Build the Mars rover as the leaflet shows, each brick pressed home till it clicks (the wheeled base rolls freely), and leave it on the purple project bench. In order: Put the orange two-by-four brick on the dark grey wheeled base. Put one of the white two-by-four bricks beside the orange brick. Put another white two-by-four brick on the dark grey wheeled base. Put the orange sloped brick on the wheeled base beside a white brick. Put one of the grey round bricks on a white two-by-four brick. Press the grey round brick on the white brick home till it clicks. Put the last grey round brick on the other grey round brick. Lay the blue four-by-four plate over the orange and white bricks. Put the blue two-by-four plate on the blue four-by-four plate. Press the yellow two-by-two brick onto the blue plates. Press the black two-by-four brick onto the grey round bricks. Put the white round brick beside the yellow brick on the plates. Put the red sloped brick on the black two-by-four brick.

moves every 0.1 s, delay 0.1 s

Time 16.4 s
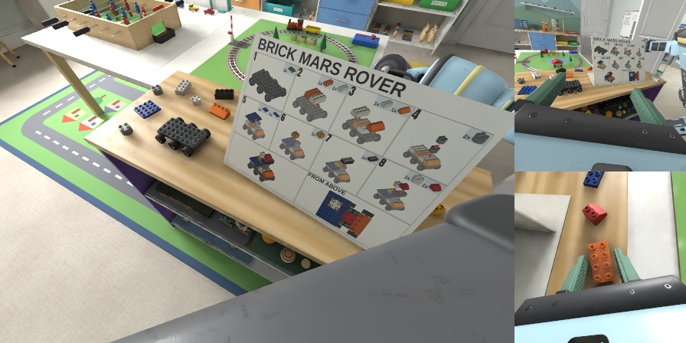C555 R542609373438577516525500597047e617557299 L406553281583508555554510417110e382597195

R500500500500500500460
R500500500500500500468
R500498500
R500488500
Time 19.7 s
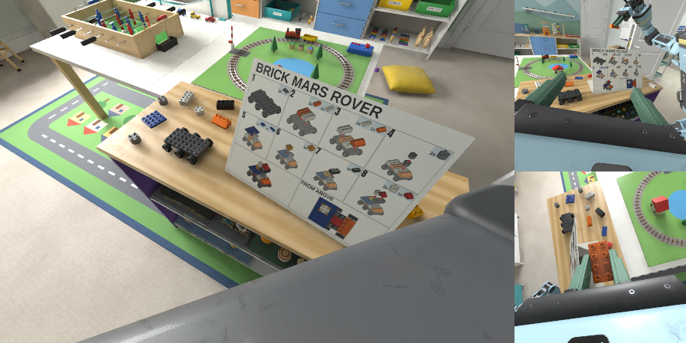C555 R548526358445576535553499585030e619538300 L405550284583507555554511417110e378594196

R500481500e495485502 L500481500e499477497
R500485501e496487501 L500484500e500478496
R500492501499500500500e498490499 L500492501499500500500e502481494
R499499501e497497501
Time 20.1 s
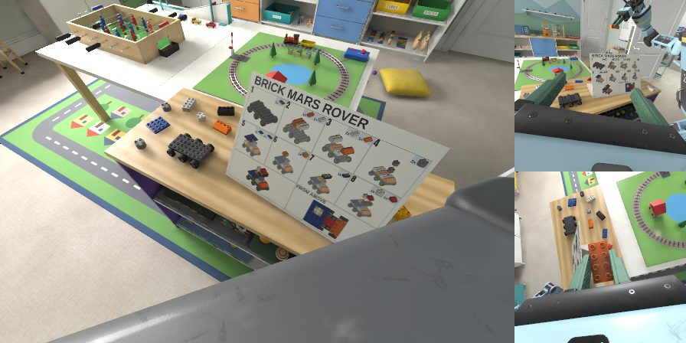C555 R547529361445576535553500585030e616541304 L404552288583507555554511417110e376594198

R499502501 L500502500
L500501500
hold
hold
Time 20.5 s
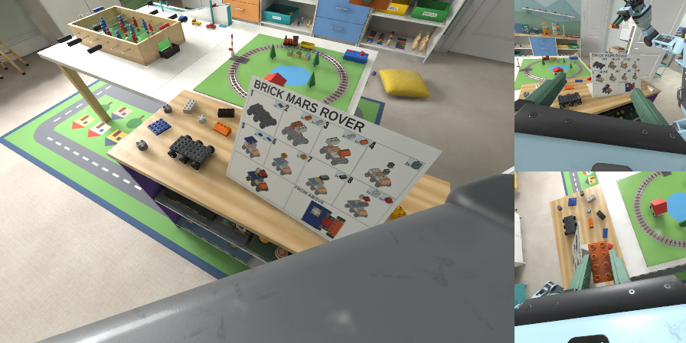C555 R546531363445577534553500585030e616543304 L403554289583508555554510417110e377593197

B501501500
B506506500
B514514500
B522522500
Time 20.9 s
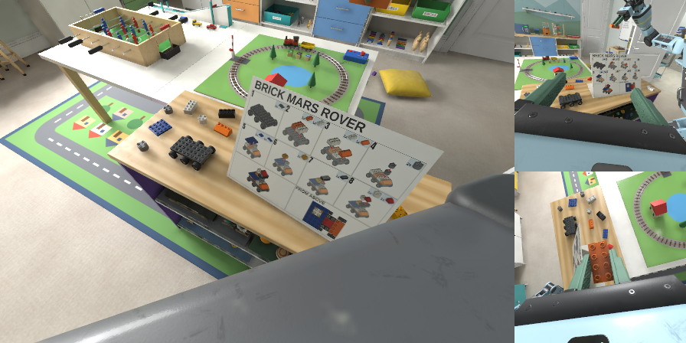C555 R546531363445576534553500585030e615543305 L403554289583508555554510417110e377593197

B527527501
B530530501
B531531500
B529529500
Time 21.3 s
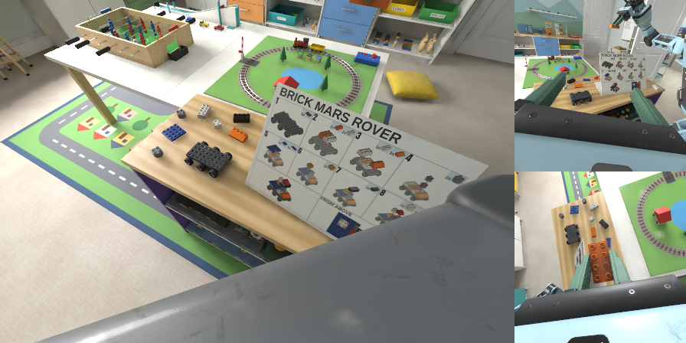C555 R546531362445577534553500585030e618542303 L403554289583508555554510417110e379593196

B525525501
B519519501
B511511500
hold
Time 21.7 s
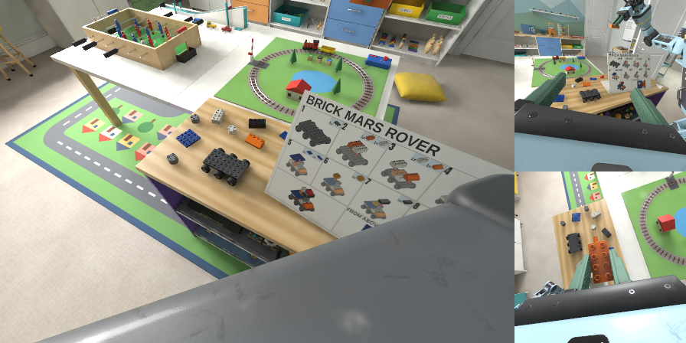C556 R547531362446577534553500585030e617542304 L404555288583507555554510417110e378593197

hold
hold
R500500500
hold
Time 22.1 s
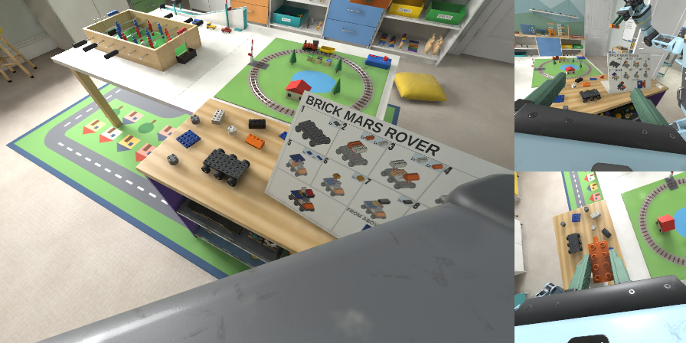C555 R546531363445576534553500585030e615542305 L403554288583508555554510417110e376593198

hold
hold
R493498500499502499500
R482497500498506498500
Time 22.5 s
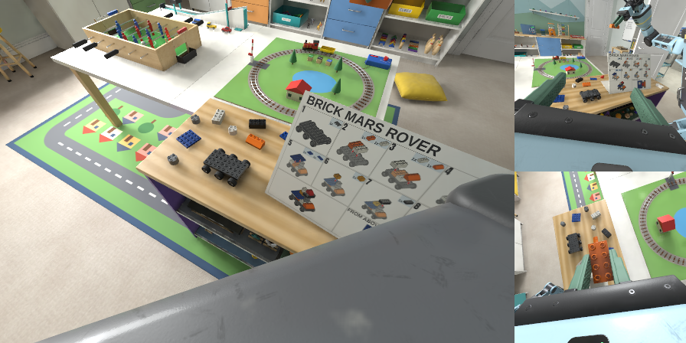C555 R546531363446577534554500584030e616542304 L403554289583508555554510417110e376593197

R468501500497510496500
R458508500496513494500
R453512500496515494500
R453515500495516494500
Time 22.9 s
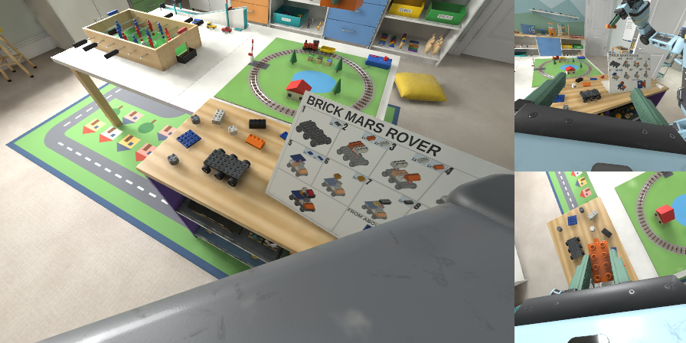C555 R531533363457582538567500575030e606540311 L403554289583508555554510417110e377593197

R454518501495516495500
R454521502495516496500
R456524502495516497500
R457527503496517497500
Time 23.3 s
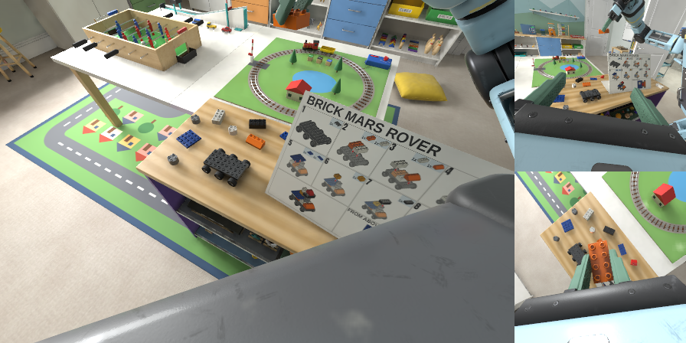C555 R511541363473588540583500556030e588537319 L403554289583508555554510417110e377593197

R458528503496517498500e461494507
R458528503496516498500e461493504
R459527504495516499500
R458529503495517499500
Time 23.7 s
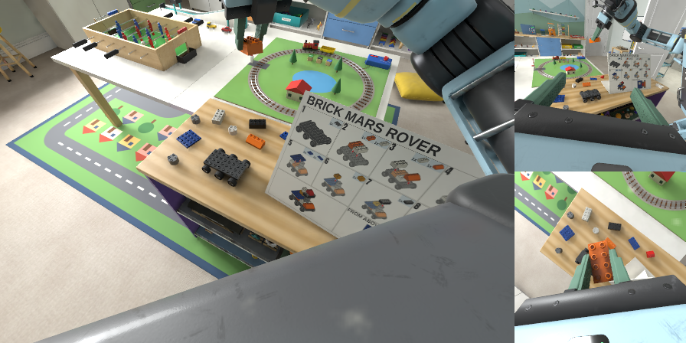C555 R492553365486591539594500534030e569536323 L403554289583508555554510417110e377593198

R459531502496517499500
R461531501498517500500
R468537497500517500500
R476542493502517500500
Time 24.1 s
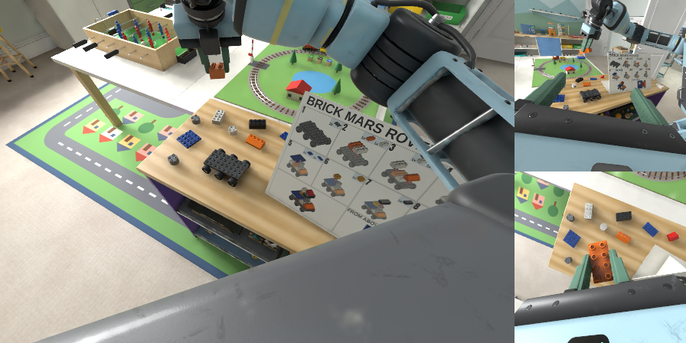C555 R475567365497593536600500508030e548539321 L403555289583508555554510417110e377593198

R487546490506516500500
R496547488508516500500
R500549485509515499500
R502548484509515498500
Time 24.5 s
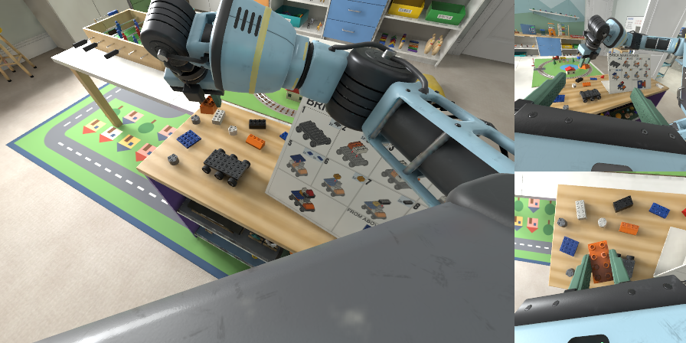C555 R470588361508589544599500483030e540549320 L403555289583508555554510417110e377593197

R503548484510515497500
R503547484509514497500e487517494
R502541486508512497500e486509494
R503533490506510497500e485505494
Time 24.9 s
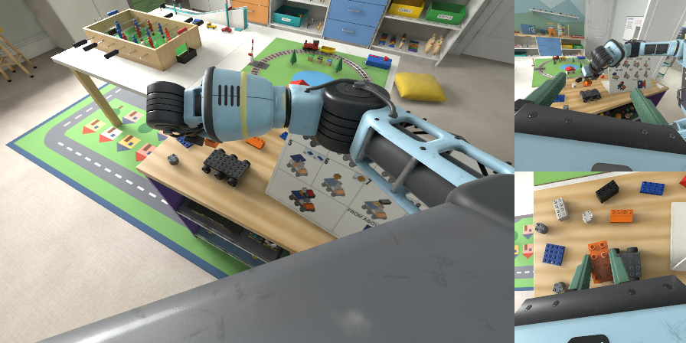C555 R471608353522581554593500462030e536559317 L403554288583508555554510417110e377593197

R502526492504508498500e487506494
R501521494503506498500
R501519496502503499500
R500516497501501500500
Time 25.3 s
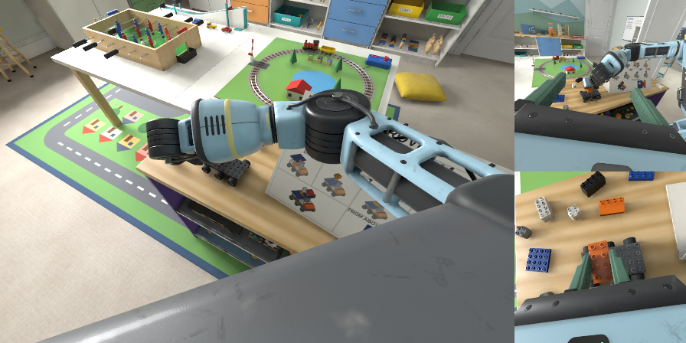C555 R472619350530577556588500453030e531562314 L403554288583508555554510417110e377593197

R501510499500501500500
hold
R500500500
hold
R500501500
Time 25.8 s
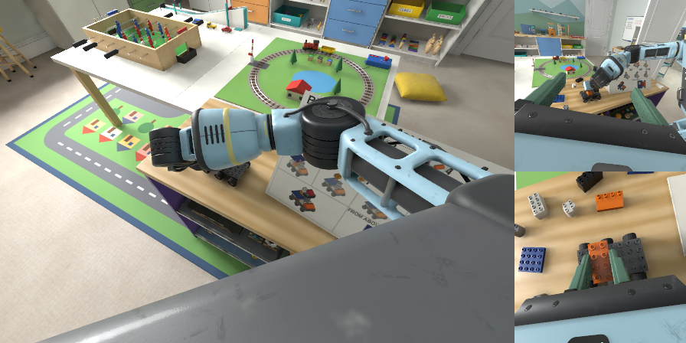C555 R472623350531577556588500452030e530564313 L403554288583508555554510417110e377593197

R500504502
R501507504501501499500
R501506503
hold
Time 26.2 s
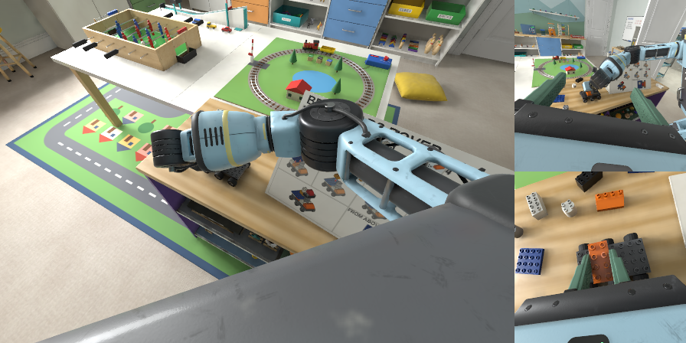C555 R472625351532576556587500451030e529565312 L403554288583508555554510417110e377593197

hold
hold
R500504500499500502500
R500508499499499503500
R500510499
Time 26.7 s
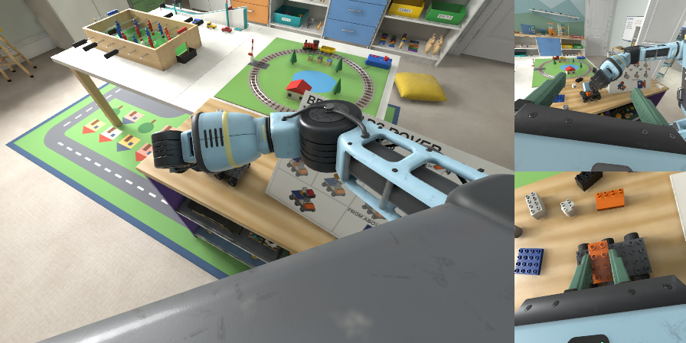C555 R472626351531577556587500451030e530566312 L403554288583508555554510417110e377593197

R500512499499500499500
R500517499497500499500
R501520499
R501519498
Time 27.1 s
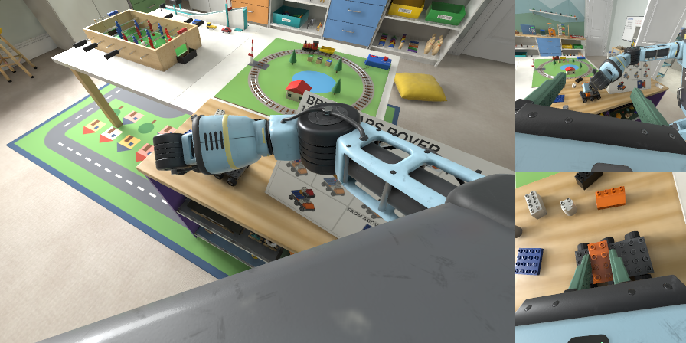C555 R472627352531576557587501451030e529567312 L403554289583508555554510417110e376593198

hold
hold
hold
hold
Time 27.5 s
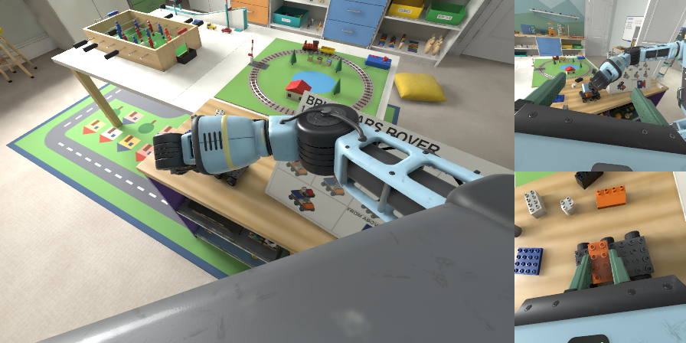C555 R471627352531576557587501451030e528567312 L403554289583508555554510417110e376593198

hold
R501513498
R501507499498500500500
R500503499
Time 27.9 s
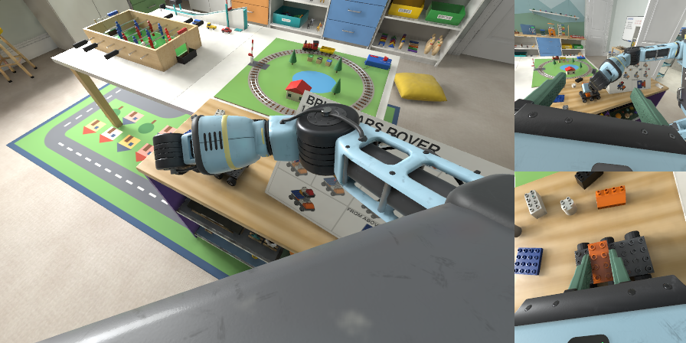C555 R472627352531576557587501451030e529567312 L403554289583508555554510417110e376593198

R500500499499500500511
hold
R500500500
hold
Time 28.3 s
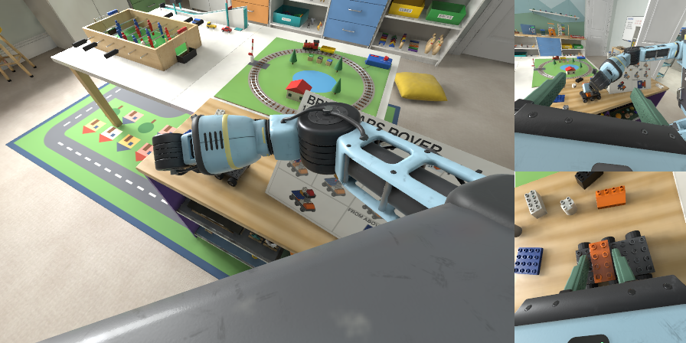C555 R472627351531576557587501451041e529566312 L403554288583508555554510417110e376593197

R500498500
R500489500
R500478500500499500540
R502465500500497500540
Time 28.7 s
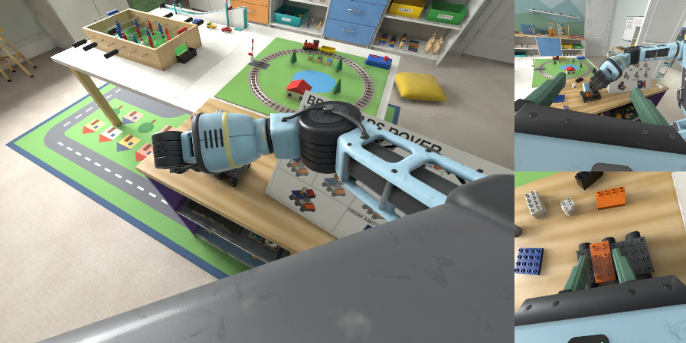C555 R472625351531576556587501451041e529565312 L403554288583508555554510417110e376593197

R505456500499494500540
R509454500499489500528
R512458500499485500500
R513463499498483500500
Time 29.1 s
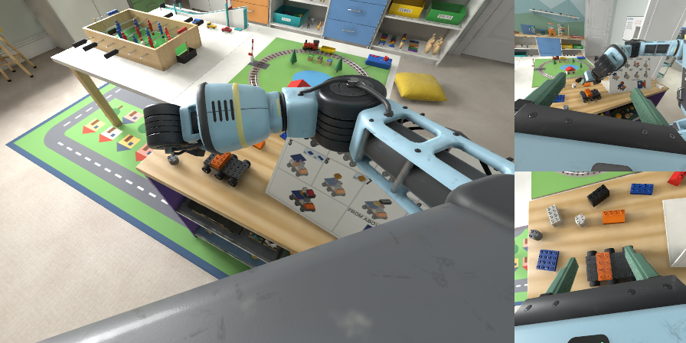C555 R474607351525577559592501460086e537556317 L403554288583508555554510417110e377593197

R513465499498482500500
R514468496499482500500
R514468493499482501500e535479505
R515469489498482500500
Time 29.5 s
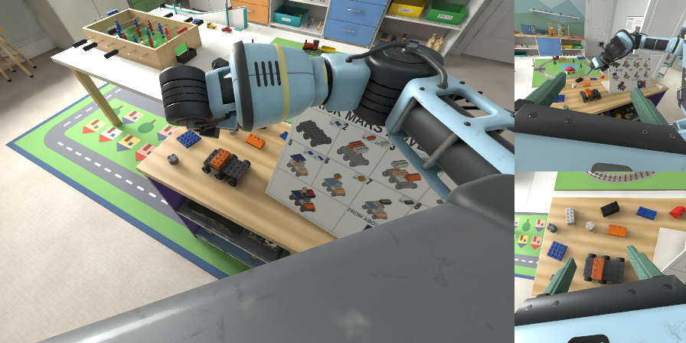C555 R480591350508578562599500486086e552547322 L403554288583508555554510417110e377593197

R515468484498482500500
R516469477498483500500
R518469472498483499500
R519469468499483499500
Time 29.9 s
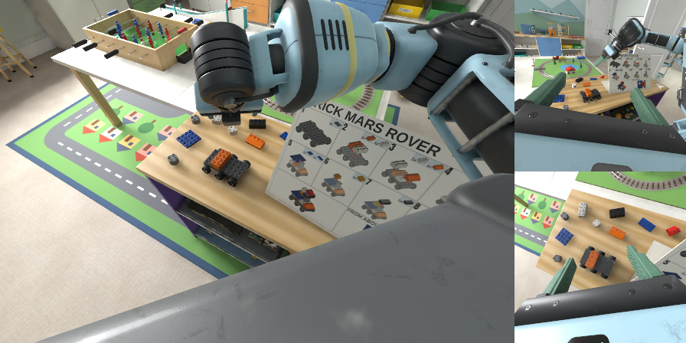C555 R486577343491580560599501514086e567539323 L403554289583508555554510417110e377593197

R519469465499483499500
R519469464498483499500e528481493
R518471466498484499500
R514477473498487499500
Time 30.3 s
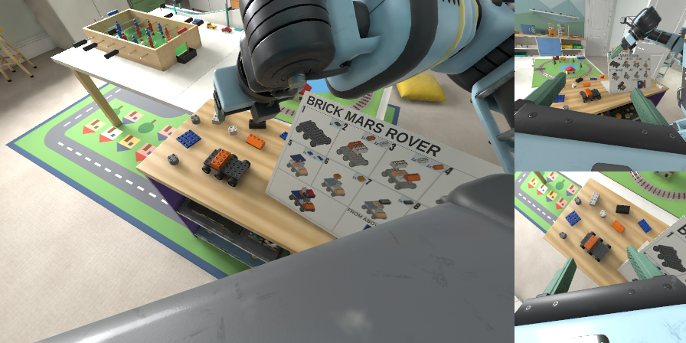C555 R495563328477581554592500539086e580532320 L403554289583508555554510417110e377593197

R510484481498490500500
R505492490499495500500
hold
R499500500
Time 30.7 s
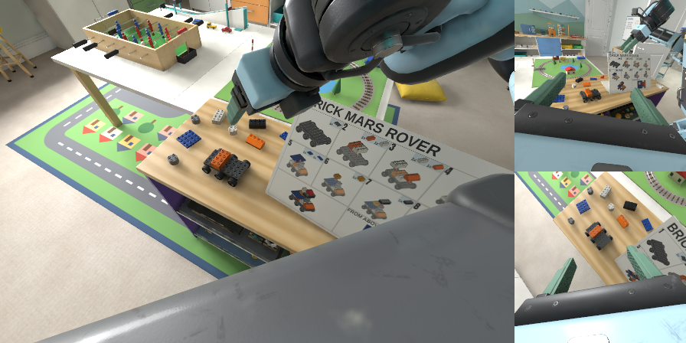C555 R499556319469582549585500553086e587528318 L403554289583508555554510417110e377593198

hold
B500500499
B497499492
B493498480
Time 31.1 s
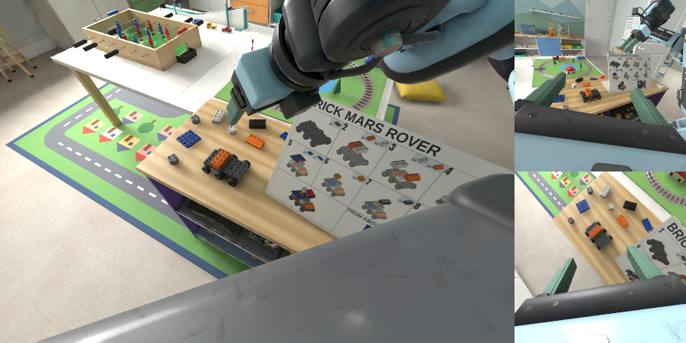C555 R499556319470582549585500553086e586528318 L403554289583508555554510417110e377593197

B489498466
B484497452
B481496442
B478496434
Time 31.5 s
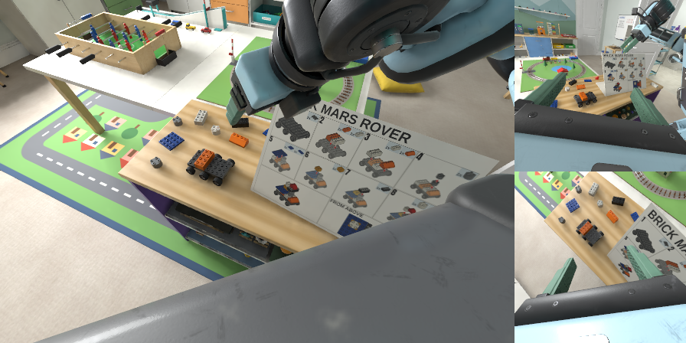C555 R499556319470582549585500553086e587528318 L403554289583508555554510417110e377593197

B477496429
B477496428
B477497430
B478497435
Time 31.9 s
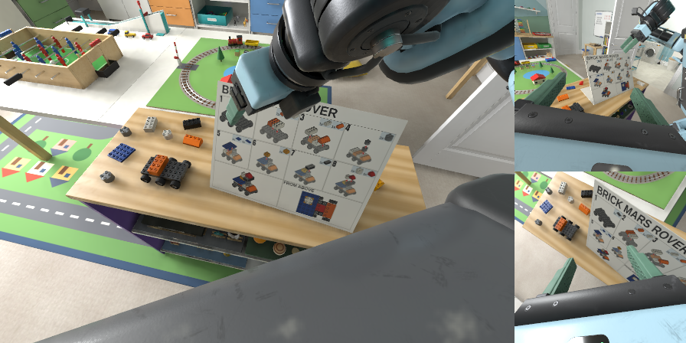C555 R499556319469582549585500553086e586528318 L403554289583508555554510417110e376593198

B481497443
R500500500 B485497453
B489498465
B494498479
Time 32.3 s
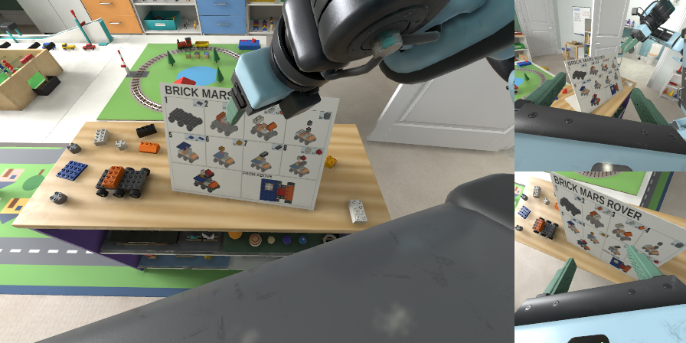C555 R499556319469582549585500553086e586528319 L403554289583508555554510417110e376593198

hold
hold
hold
hold
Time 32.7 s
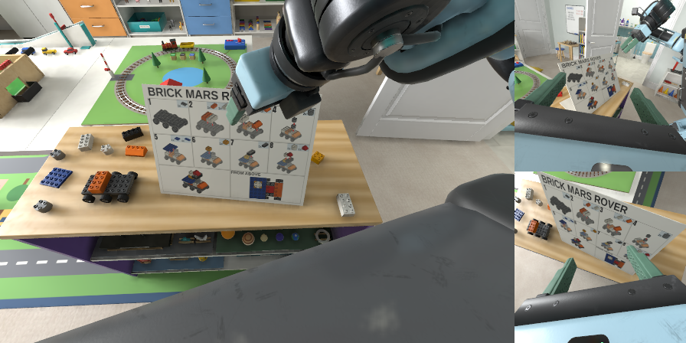C555 R499556319469582549585500553086e586528318 L403554289583508555554510417110e377593197

hold
hold
hold
R507508500500496500500
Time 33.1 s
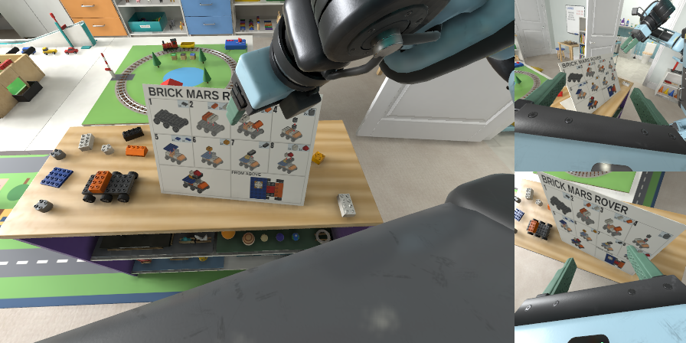C555 R499556319470582549585500553086e586528318 L403554289583508555554510417110e377593197

R515517499499492500500
R524527498499488500500
R530533498499485499500
R533537497499484499500
